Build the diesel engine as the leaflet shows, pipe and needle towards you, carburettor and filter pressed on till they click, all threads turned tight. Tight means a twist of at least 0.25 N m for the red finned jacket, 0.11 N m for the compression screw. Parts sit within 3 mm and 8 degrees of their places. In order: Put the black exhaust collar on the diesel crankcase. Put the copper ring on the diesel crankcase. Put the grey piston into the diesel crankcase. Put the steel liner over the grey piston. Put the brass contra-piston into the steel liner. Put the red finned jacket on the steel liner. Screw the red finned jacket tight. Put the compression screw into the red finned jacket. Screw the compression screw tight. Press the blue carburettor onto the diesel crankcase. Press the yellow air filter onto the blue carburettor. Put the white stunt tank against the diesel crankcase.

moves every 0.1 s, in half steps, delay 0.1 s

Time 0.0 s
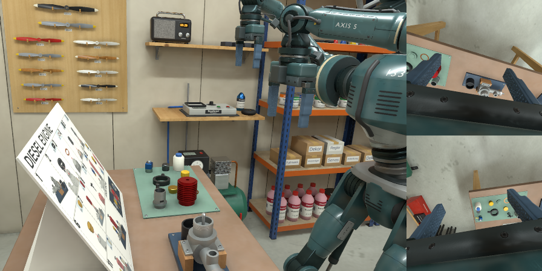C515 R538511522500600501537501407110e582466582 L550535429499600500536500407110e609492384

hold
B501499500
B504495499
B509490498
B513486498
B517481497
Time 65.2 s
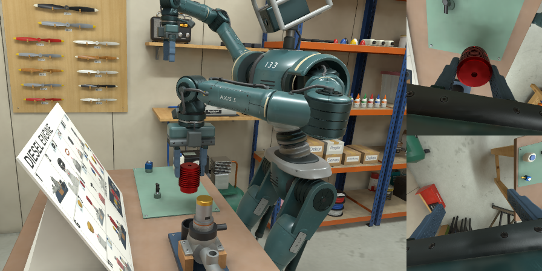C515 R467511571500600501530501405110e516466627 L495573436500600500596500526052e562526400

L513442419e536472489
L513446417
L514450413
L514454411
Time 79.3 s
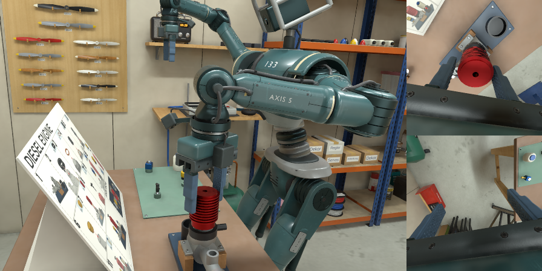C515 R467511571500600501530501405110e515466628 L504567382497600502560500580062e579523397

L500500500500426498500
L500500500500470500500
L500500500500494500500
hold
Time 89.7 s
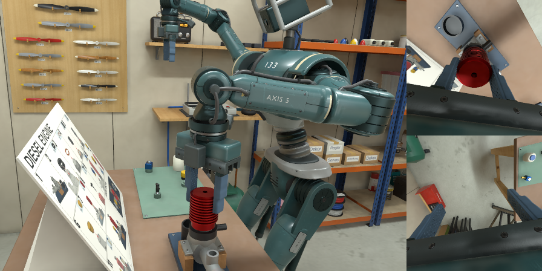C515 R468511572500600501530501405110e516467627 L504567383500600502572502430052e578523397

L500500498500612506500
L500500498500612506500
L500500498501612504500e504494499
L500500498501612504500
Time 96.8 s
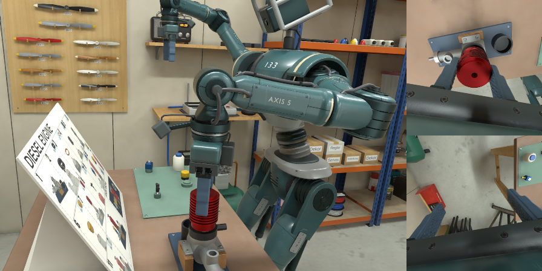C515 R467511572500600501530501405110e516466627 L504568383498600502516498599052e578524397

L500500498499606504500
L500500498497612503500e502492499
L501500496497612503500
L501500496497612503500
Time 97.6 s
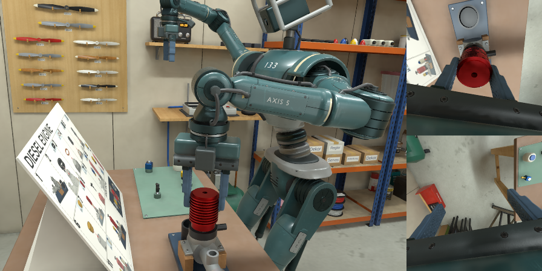C515 R467511571500600501530501405110e516467627 L504568383499600503598501480052e578524397

L500500498499610506500
L500500498499612506500e504496499
L500500498500612506500
L500500498500612506500
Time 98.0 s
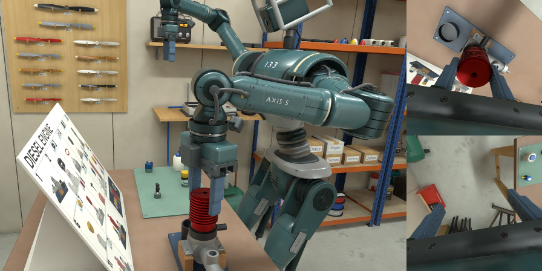C515 R467511571500600501530501405110e516466627 L504568383499600502551502414052e578524397

L500500498501612504500
L500500498501612504500
L500500498499610504500e502496499
L501500496499610504500
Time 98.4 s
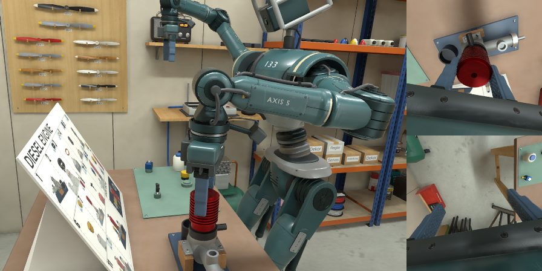C515 R467511572500600501530501405110e515466628 L504568383498600502470501405052e578524397

L501500496499612504500
L501500496497612503500
L501500496497612503500
L501500496497612503500e502492499
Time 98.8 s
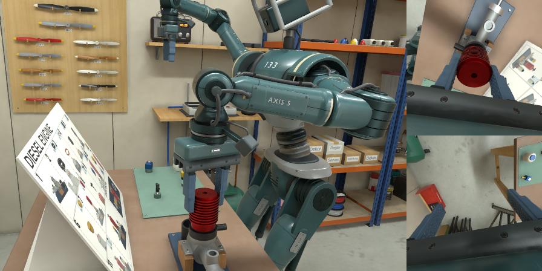C515 R467511572500600501530501405110e516466627 L504568383498600503409500458052e578524397

L501500496497610505500
L499500496497610505500
L499500496497612505500
L499500496498612508500
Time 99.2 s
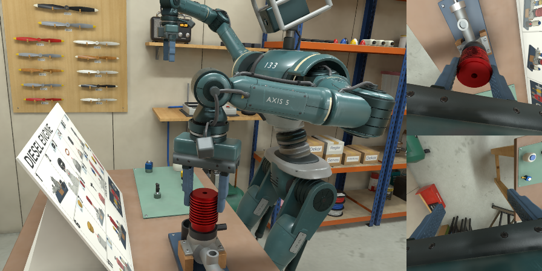C515 R467511572500600501530501405110e516467627 L504568383500600503408499539052e578523397

L499500496498606508500
L499500498500596506500
L499498498501562504500
L499498498501524504500
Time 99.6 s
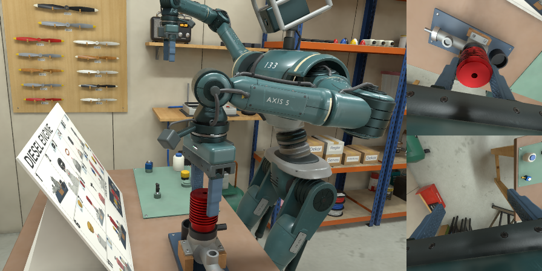C515 R468511572500600501530501405110e516467627 L504568383499600502458498591052e578524397

hold
hold
L500500500500500500500
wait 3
L500500500500498500510
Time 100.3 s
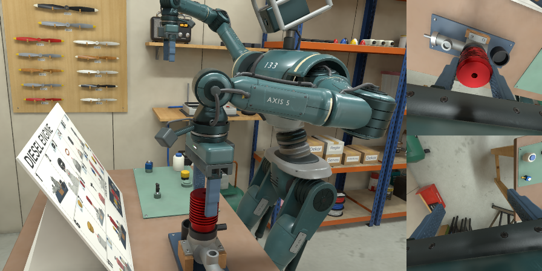C515 R467511571500600501530501405110e516467627 L504568383499600501463498593052e578524397

hold
L500500500500500500500
hold
L500500500502486500500
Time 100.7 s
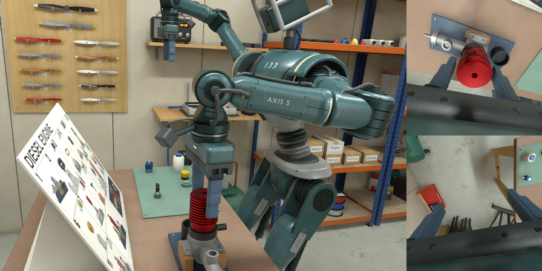C515 R468511571500600501530501405110e516467627 L504568383499600501463498593062e578524397

L500500498502446500500
L499498498502412500500
L498498500502396499500
L500500500502394499500
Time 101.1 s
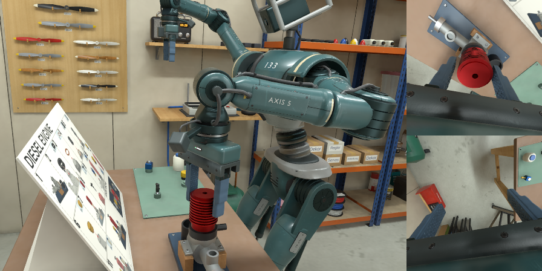C515 R468511571500600501530501405110e516467627 L504568382498600502425497567062e578524397

L500502500500394498500
L500500500501394496500
L500500500503394497500e500496500
L500500500502394499500
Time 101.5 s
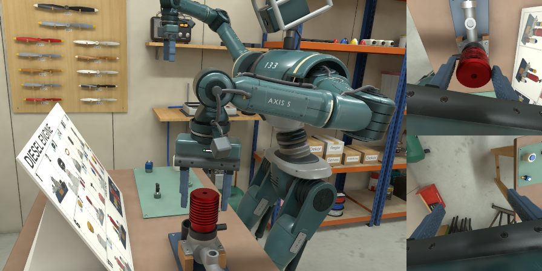C515 R468511571500600501530501405110e516467627 L504568382498600502400498493062e578525397

L500500500500392498500
L500500500501392496500
L500500500503394497500
L500500500502394499500
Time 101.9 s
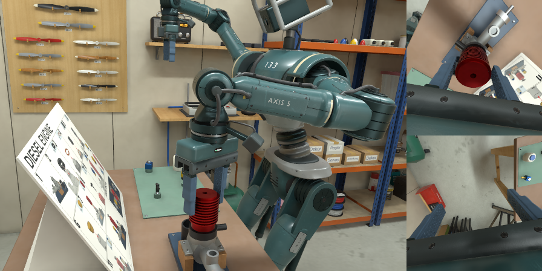C515 R468511571500600501530501405110e516466627 L504568382498600502436500423062e578525397

L502500500500394498500e504494499
L502500500500394498500
L500498500502394499500
L498500500502394499500
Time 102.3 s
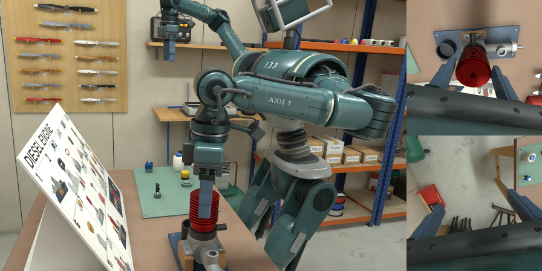C515 R468511571500600501530501405110e516467627 L504568383498600502509502400062e579524397

L498502500503394497500
L500502500503394497500
L500500500502392499500
L502498500500392498500
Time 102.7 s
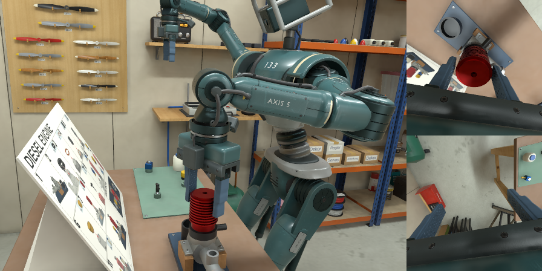C515 R467511571500600501530501405110e516467627 L504568382498600502578503437062e578525397

L502500500500394498500e504494499
L500500500502408499500
L500500500502446499500
hold
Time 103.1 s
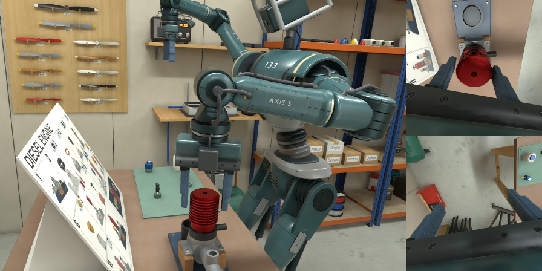C515 R468511571500600501530501405110e516467627 L504568382498600502600502503062e578525397

hold
L500500500500500500486
hold
hold
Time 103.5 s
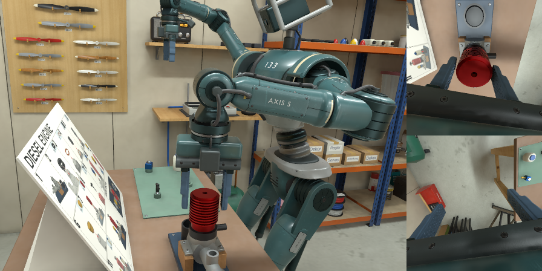C515 R468511571500600501530501405110e516467627 L504568382498600502600502506056e578525397

hold
L500500500500502500500
L500500500500534502493
L500500500498578501504
L500500500497604503500
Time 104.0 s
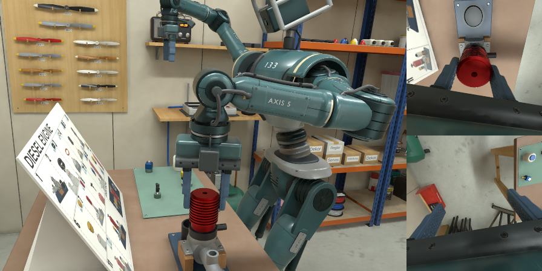C515 R467511571500600501530501405110e516467627 L504568382498600503600502496053e578525397

L500500500499612504500
L500500500499612504500
L500500500499610506500
L500500498500612506500e507490498
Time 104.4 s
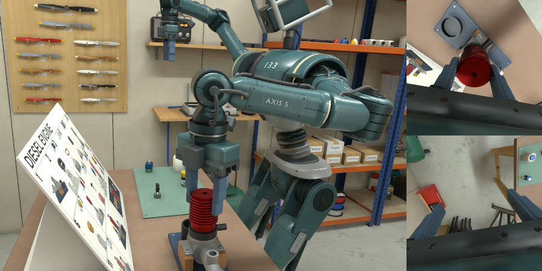C515 R467511571500600501530501405110e516467627 L504568383499600502567502426053e577525397

L502500499501612504500
L502500499500610502500
L502500499500610502500
L503500497500612502500
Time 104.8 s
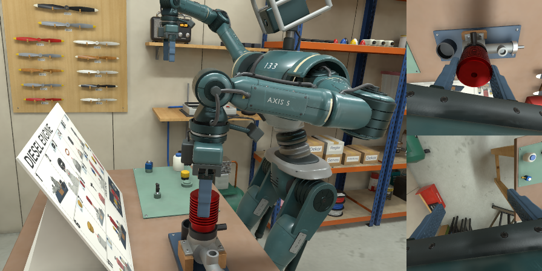C515 R467511572500600501530501405110e516467627 L504568383498600502490501401053e578524397

L501500496499612504500
L501500496497596503500
L501500496497576503500
L501500496498554501500
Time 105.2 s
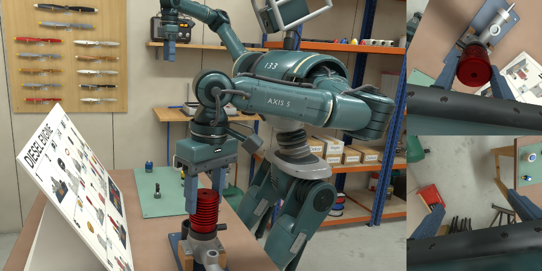C515 R467511572500600501530501405110e516467627 L504568383498600503422500437053e578525397

L501500496498534501500
L501500494497522503500
L501500494497518503500
L501500494497516503500
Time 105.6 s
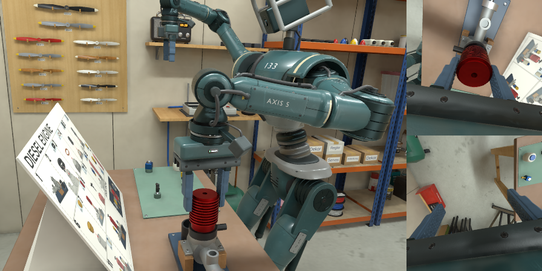C515 R467511572500600501530501405110e516467627 L504568383499600503407500464053e578525397

L499500496498514501500
L499500496498512501500
L501500496497512503500
L501500494497514503500
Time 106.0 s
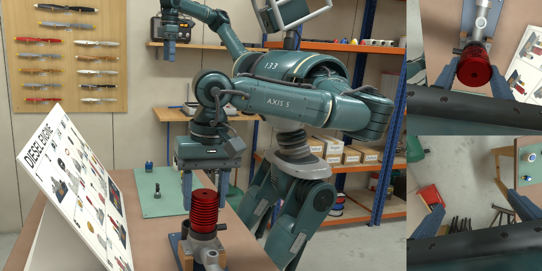C515 R468511572500600501530501405110e516467627 L504568383499600503403500475053e578525397

L501500496500514502500
L499500496500514502500
L499500496499514504500
L499500496499514504500
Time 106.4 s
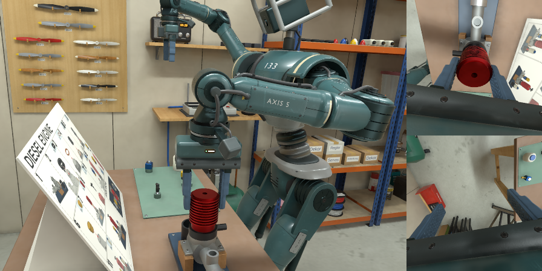C515 R468511572500600501530501405110e516467627 L504568383499600503401499486053e578525397

L499500496499514504500
L499500496499514504500e504494499
L499500496499512504500
L499500496499512504500
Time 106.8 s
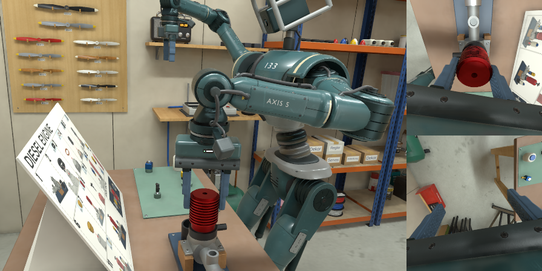C515 R468511572500600501530501405110e516467627 L504568383499600503400499498053e578525397

L499500496499514504500
L499500496499514504500
L499500496499514504500
L500500500500500500500
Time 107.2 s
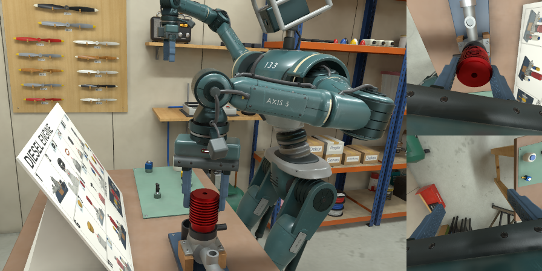C515 R467511572500600501530501405110e516467627 L504568383499600503400499508053e578525397

L500500500
hold
hold
hold
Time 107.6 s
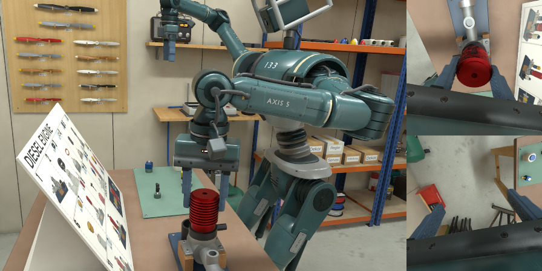C515 R468511571500600501530501405110e516467627 L504568383499600503400499509053e578525397

L500500500500498500490
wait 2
L500500500500502500500
L500500500500506500500
L500500500500508500500
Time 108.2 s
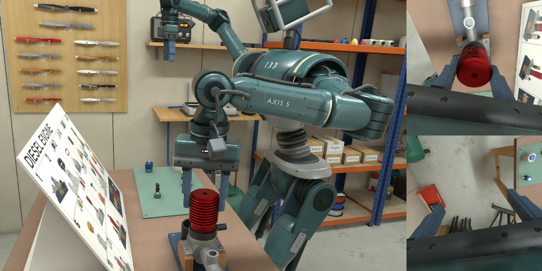C515 R468511571500600501530501405110e516467627 L504568383499600503400499509053e578525397

hold
hold
L500500500500504500511
hold
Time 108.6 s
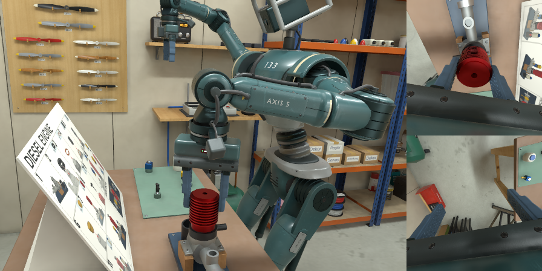C515 R468511571500600501530501405110e516467627 L504568383499600503401499511053e578525397

hold
hold
L500496500500500500500
L500484500
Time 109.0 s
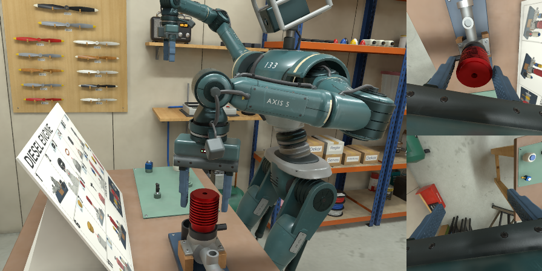C515 R468511571500600501530501405110e516467627 L504568383499600503401499513064e578525397

L500468502
L496450509500498500500
L488444522500494500500
L474464553500490500500
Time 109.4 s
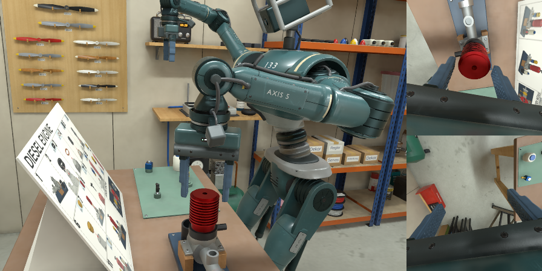C515 R468511571500600501530501405110e516467627 L504562384499600503401499512064e577523397

L462490583499486498500
L459512597499484498500
L457524596500484500500
L458530592500484500500e458506510
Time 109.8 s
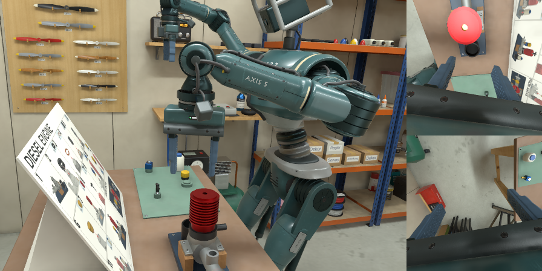C515 R467511571500600501530501405110e516467627 L497558399500600502400499502064e570524398

L460534591500484498500
L460536591500486498500
L458540591500486500500
L458542591498484500500
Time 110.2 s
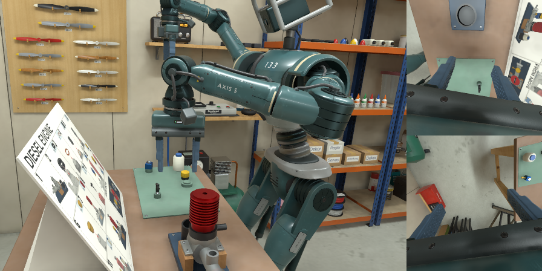C515 R468511571500600501530501405110e516467627 L488565419500600502400500491064e559526401

L461544589498484500500
L461546589500486500500
L464546584500486500500
L468544570500486502500
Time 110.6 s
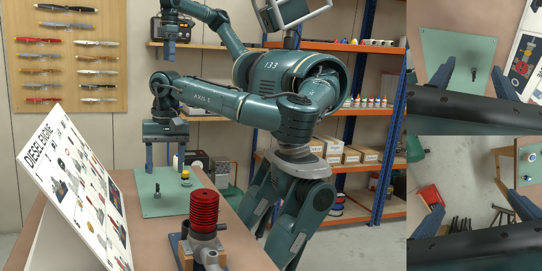C515 R468511571500600501530501405110e516467627 L479575439501600501402501479064e546532408

L475540556500490502500
L482534539500492500500
L490528524500494500500e484504513
L496516509e495502505
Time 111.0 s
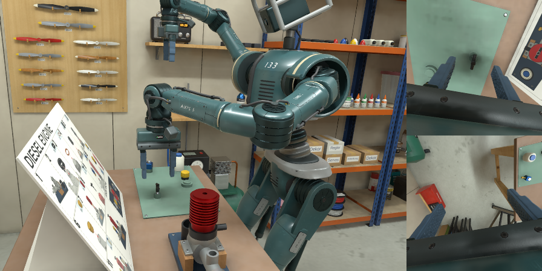C515 R468511571500600501530501405110e516467627 L473583452500600500404500471064e538537414

hold
hold
hold
L502508500500500500460
